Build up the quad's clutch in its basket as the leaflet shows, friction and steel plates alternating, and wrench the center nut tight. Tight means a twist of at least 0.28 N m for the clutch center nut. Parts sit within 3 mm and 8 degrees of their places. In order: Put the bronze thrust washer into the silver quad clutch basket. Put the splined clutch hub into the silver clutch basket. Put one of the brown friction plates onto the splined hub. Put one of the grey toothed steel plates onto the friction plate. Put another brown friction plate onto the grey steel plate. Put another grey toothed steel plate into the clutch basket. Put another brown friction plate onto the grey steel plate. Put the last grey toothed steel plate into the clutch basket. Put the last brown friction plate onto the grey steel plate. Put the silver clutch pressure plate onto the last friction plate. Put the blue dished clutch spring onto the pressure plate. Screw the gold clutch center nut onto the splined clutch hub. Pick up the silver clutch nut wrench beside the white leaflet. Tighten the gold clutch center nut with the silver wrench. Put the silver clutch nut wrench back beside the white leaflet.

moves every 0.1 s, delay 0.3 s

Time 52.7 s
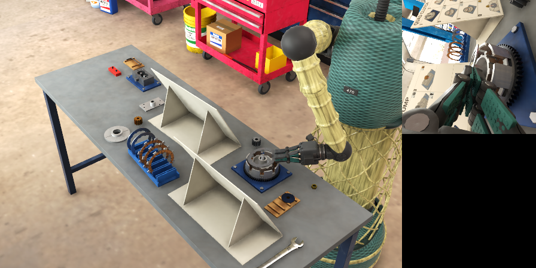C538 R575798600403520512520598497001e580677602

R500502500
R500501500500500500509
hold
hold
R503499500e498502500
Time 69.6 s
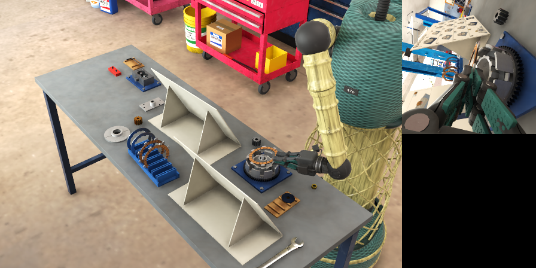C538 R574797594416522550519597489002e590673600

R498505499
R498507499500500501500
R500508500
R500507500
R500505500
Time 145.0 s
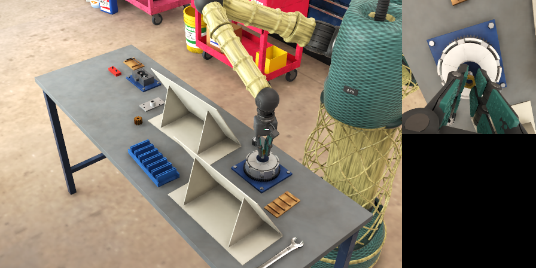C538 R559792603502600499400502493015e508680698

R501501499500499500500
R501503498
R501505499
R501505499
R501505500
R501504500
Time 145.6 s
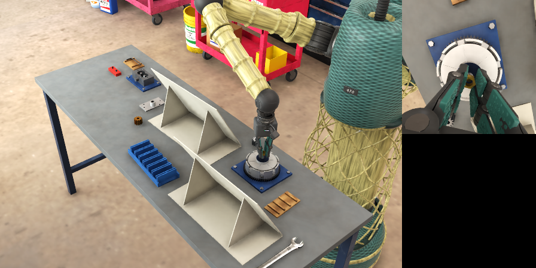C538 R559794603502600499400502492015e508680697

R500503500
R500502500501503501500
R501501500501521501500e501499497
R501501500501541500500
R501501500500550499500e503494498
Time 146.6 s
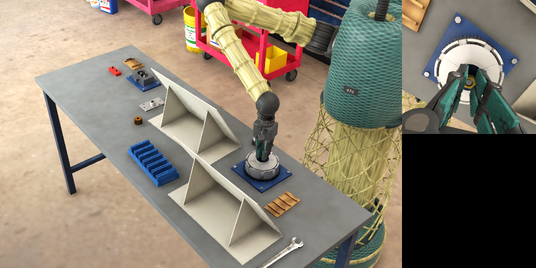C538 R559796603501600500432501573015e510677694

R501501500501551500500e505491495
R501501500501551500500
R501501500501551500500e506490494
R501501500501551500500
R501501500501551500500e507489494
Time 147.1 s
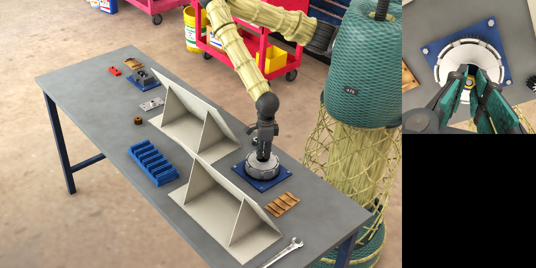C538 R559796603501600500523500597015e513671691

R501501500501551500500
R501501500501551499500e508488493
R501501500501551499500e508488493
R501501500501551500500e510487491
R501501500501551500500
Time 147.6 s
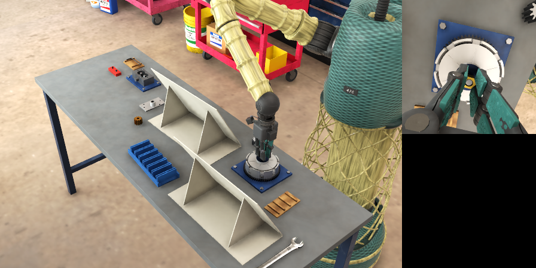C538 R559796603501600500593499536015e517665688

R501501500501552500500e513484489
R501501500501553500500
R501501500501554499500e517482487
R501502500501554499500e518482486
R501502501501555500500e521480484
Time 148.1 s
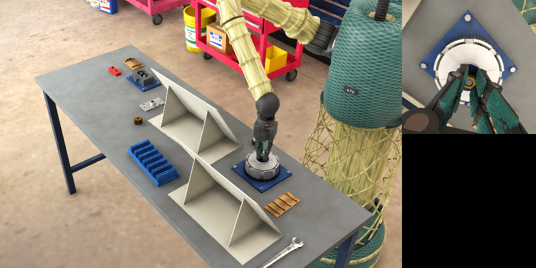C538 R559796603501600500587499450015e522658684

R502502501501556500500
R502502501501556500500e528478479
R502502501502556500500
R502502501502556500500e533479475
R502502501501549500500
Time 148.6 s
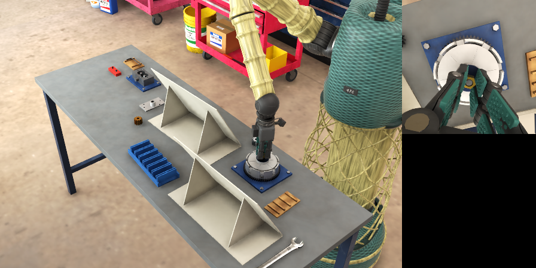C538 R559796603501600499489499401015e536644674

R502502501501527500500
R502502501501508500500
hold
hold
R502502501501500500515
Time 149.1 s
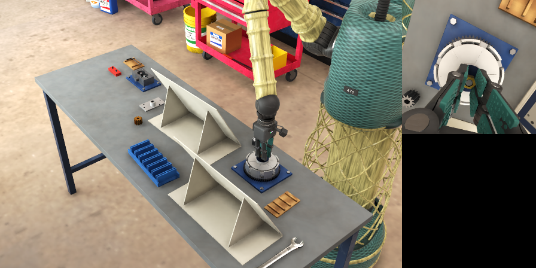C538 R559796602501600500429500429015e548636666

hold
R501501500500499499500
hold
R500499500500492500500
R500499499500471500500e480511513
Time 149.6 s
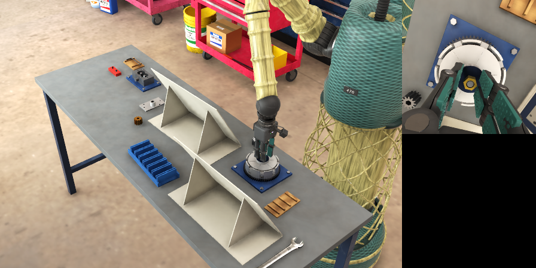C538 R560797603501600500429501430030e549636664

R501499499499452500500e467520522
R499500500499444500500e465524524
R499500501499443500500
R500500500499445500500e471524520
R501500499499446500500
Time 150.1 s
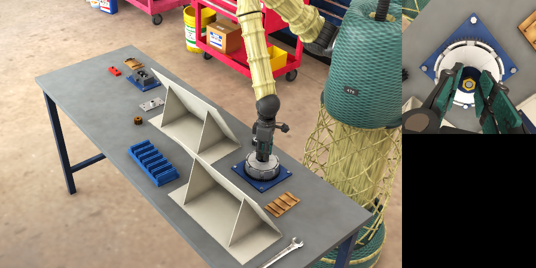C538 R560796603501600500473500404030e541641670

R500500500499446500500e478522515
R500500500500446500500e480522514
R501500500500447500500e483520512
R501500500499448500500e485518511
R500499500499448500500e487517510
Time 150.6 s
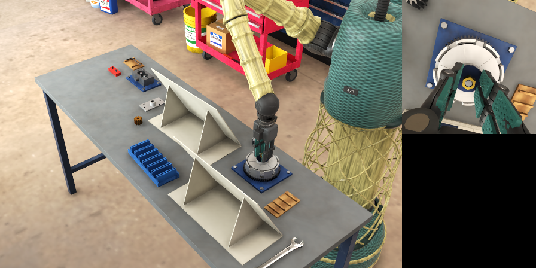C538 R559796603501600500577499437030e524656683

R500500500499448500500e488516509
R500500500499448500500e489516508
R501500500499449501500e490515507
R501500499499449501500
R500500500500448500500e492513506
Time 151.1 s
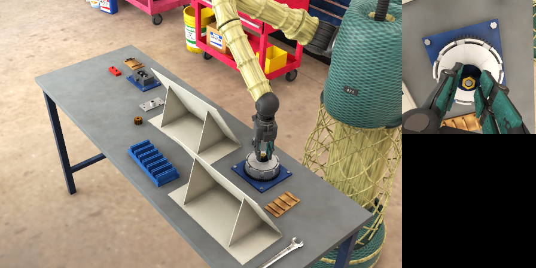C538 R559796603501600500595499531030e517665688

R501500500500448500500
R500500500499448500500e493512506
R500499499499448500500e493513506
R500500500500449500500
R501500500499449500500e495510504
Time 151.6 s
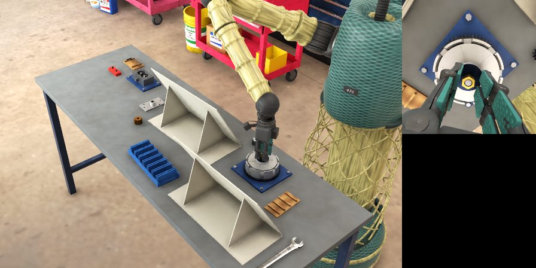C538 R559796603501600500526500597030e513672691

R501500500499449500500e494511506
R500500501500450500500
R500499500499450500500e496509504
R501499499499450500500e495510504
R501500500500457500482
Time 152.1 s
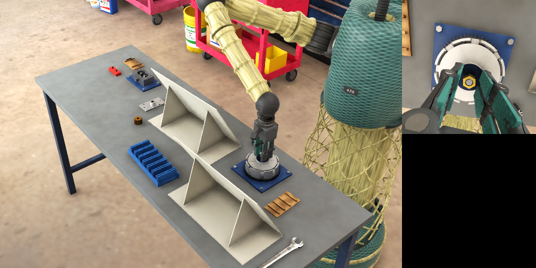C538 R559796603501600500435501576030e510677694

R500500500500476500500
hold
hold
R501500500500506500500e499502501
R501500500500525500500
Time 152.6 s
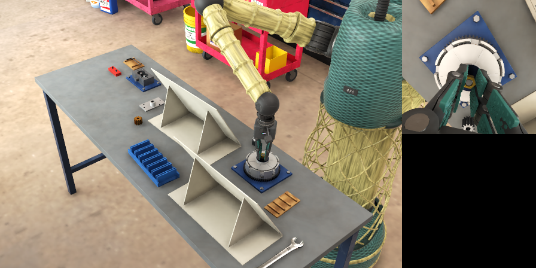C538 R559796603501600500403501526015e509680695

R501500500500543500500e503494498
R501500500501549500500
R501500500501549500500e504492496
R501500500501550500500
R501500500501551500500e504491496
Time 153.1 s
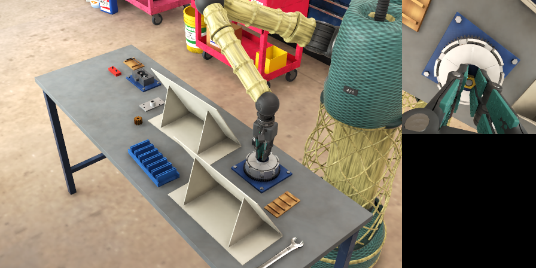C538 R559796603501600500431501572015e510678694

R501500500501552500500
R501500500501552500500e505490496
R501500500501552500500
R501500500501551500500e506489495
R501500500501551500500
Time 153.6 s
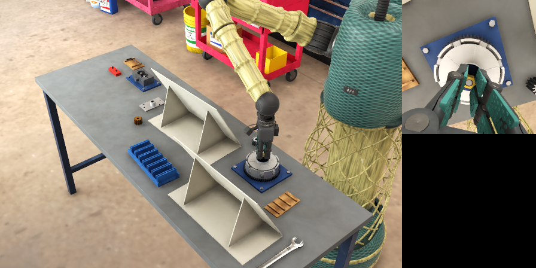C538 R559796603501600500511500599015e512673692

R501500500501552499500e507488494
R501500500501552499500e507488494
R501500500501552500500e509487493
R501500500501552500500
R501500500501552500500e511485491
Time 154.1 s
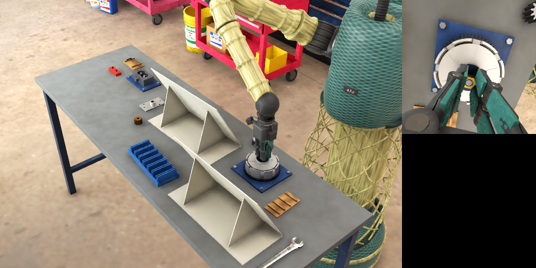C538 R559796603501600500589499545015e515667689

R501500500501552500500
R501500500501551499500e513484490
R501500500501551499500e514484489
R501500501501552500500e517482487
R501500500501553500500
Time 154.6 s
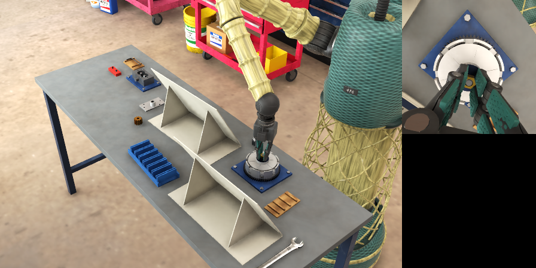C538 R559796603501600499586499450015e522659684

R501500500501554500500e522480484
R502500500501556500500
R502500501501556500500e529477479
R502501501502557500500
R502501501502551500500e531481478
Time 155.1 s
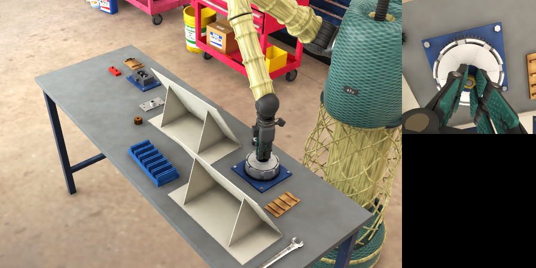C538 R559796603501600499503499400015e531648677

R502500501501530500500
R501500501500510500500
hold
hold
R502500501501499500515
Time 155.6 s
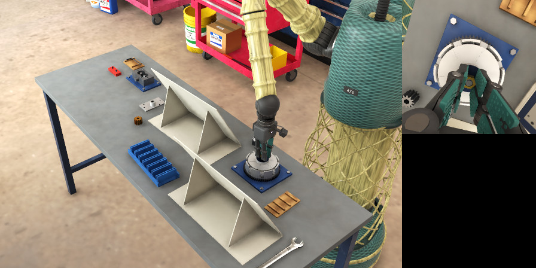C538 R559796602501600500429500430015e546637667

hold
R501500500
hold
R500500500500494500500
R500500500499473500500
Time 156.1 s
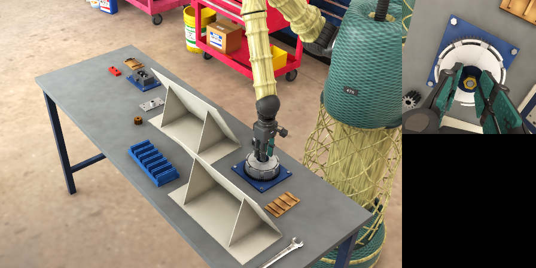C538 R560796603501600500429501429030e547637666

R500500500499453499500e469520521
R500500500500445500500e463526524
R499500500499444500500
R500500499499444500500e473523519
R502499500499445500500e476523517
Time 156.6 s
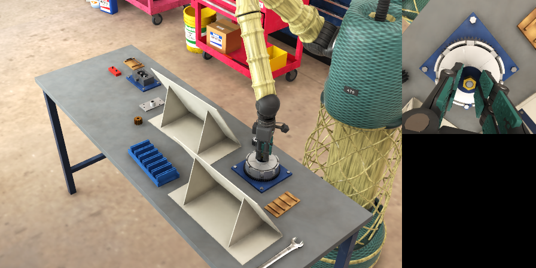C538 R560796603501600500471500404030e540642671

R501500500499447500500e480521514
R500501500500448500500e482520512
R500500499500448500500
R501499499499449500500e486517511
R501499500499449500500
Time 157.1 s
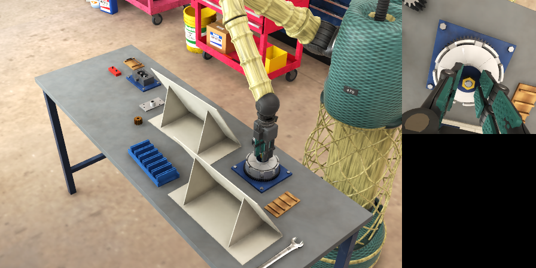C538 R559797603501600500575499434030e523657683

R500500501499448500500e488516509
R500500499499448500500e488516509
R500501500500449500500e490516506
R500500500499448501500
R501500500499448500500e492513507
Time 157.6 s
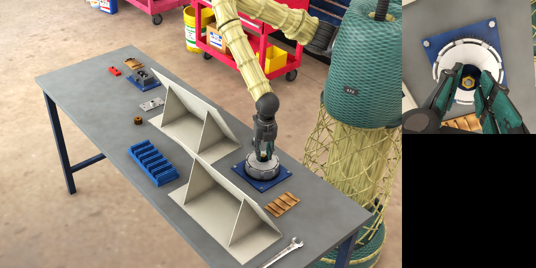C538 R559796603501600500598499517030e518664687

R501500500500449500500
R500500500499449500500e493512505
R500499499499448500500e493511506
R500500500499448500500e494512505
R501500500499448500500e494511505
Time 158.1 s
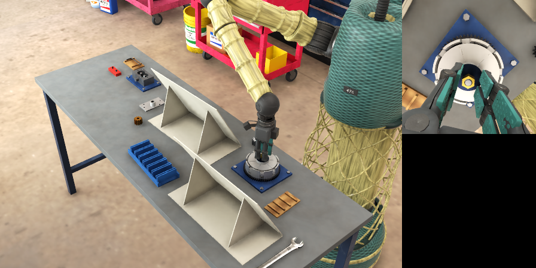C538 R559796603501600500530500595030e512672691

R500500501500449500500
R500500500500450500500e496509503
R501500499499450500500
R500500500499451500500e496509504
R500499500499454500482
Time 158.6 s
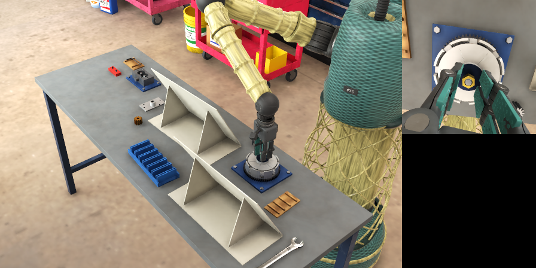C538 R559796603501600500438501578030e510678694

R501500500499471500500
Re499503501
hold
R501500500500504500500
R501500500501521500500e501497498
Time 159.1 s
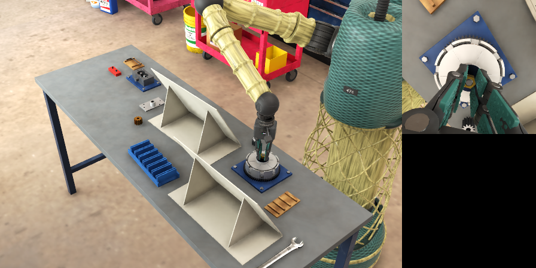C538 R559796603501600500403501526015e508681695

R501500500501540500500
R501500500501549500500e503493497
R501500500501550500500
R501500500501550500500e504492496
R501500500501550500500
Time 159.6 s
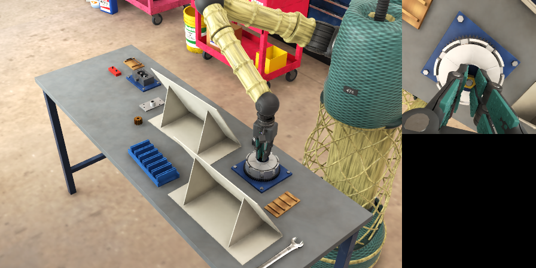C538 R559796603501600500428501570015e509679694

R501500500501551500500e505490495
R501500500501552500500
R501500500501552500500e505491495
R501500500501552500500
R501500500501551499500e506490495
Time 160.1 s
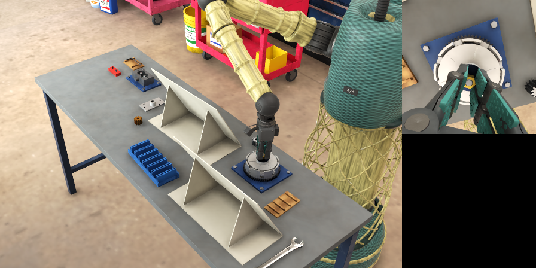C538 R559797603501600500517500599015e512673692

R501500500501552500500e506490495
R501500500501552500500
R501500500501552500500e509486493
R501500500501552500500
R501500500501551500500e510486492
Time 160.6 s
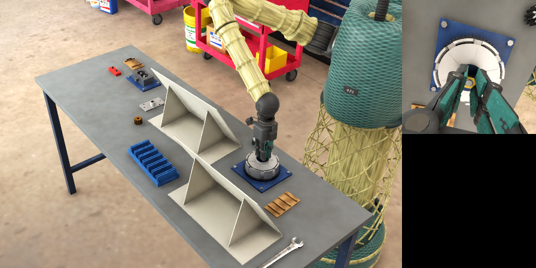C538 R559797603501600500588499548015e515669690

R501500500501551500500
R501500500501552499500e512484491
R501500500501552500500e512484490
R501500500501552500500
R501500501501553500500e518481487
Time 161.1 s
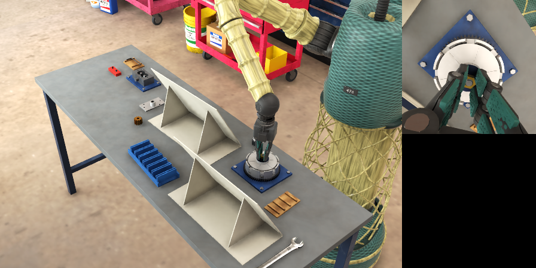C538 R559797603501600500589499454015e521660685

R501500500501554500500
R502500501501555500500e523479483
R502500501501556500500
R502501501502556500500e530477478
R502501501502554500500
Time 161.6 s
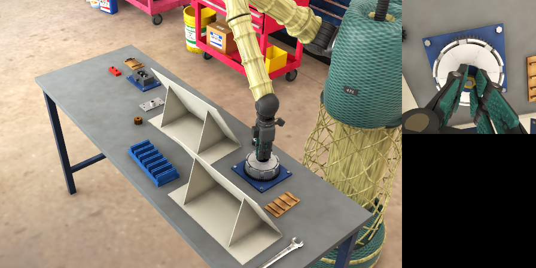C538 R559797603501600499507499400015e530650678

R502500501501535500500e521487485
R501500501501513500500
R501500501
hold
R502500501500499500515
